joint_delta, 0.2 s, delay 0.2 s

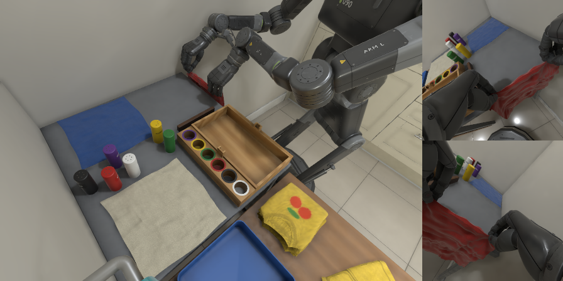R joints 0 32 -2 98 51 -46 -24, 468 -305 52, 24 11 -96, 89 37 27, 0, tips 13 46 122, 18 56 125, 4 52 124, -12 49 122, -28 51 109. L joints 54 -8 -92 76 22 -87 110, 403 -155 52, -4 -16 -99, -94 -32 9, 0, tips 16 -46 122, 17 -58 126, 4 -52 124, -13 -48 122, -27 -51 109. Torso joints 397. Base. Camera 675 500 608, -25 -57 -78, -95 30 8

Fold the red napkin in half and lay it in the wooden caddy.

R556476467442477503494500t506525487i502482492m501493497r500500500l500501500 L500515509467499547479500t503476487i503522490m501506497r500500500l500500500 B500500500
